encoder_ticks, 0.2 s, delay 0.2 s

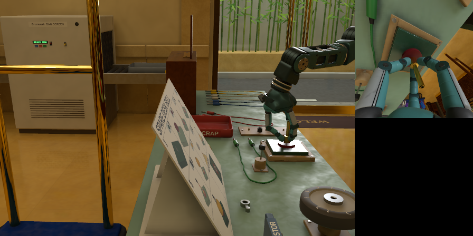R joints 23 44 43 -13 -67 -146, 566 -205 940, -16 23 -96, -57 78 28, 16, tips 0 -16 153, 15 8 152, -14 8 152. Torso joints 813. Base. Camera 1565 260 1323, -69 -66 -29, -69 73 0
2306,2553,2538,1900,1283,387,16,0,-16,153,15,8,152,-14,8,152,813,0,0,2048

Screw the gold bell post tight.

2304,2555,2537,1780,1102,917,0,0,-5,148,3,2,146,-2,1,146,813,0,0,2048
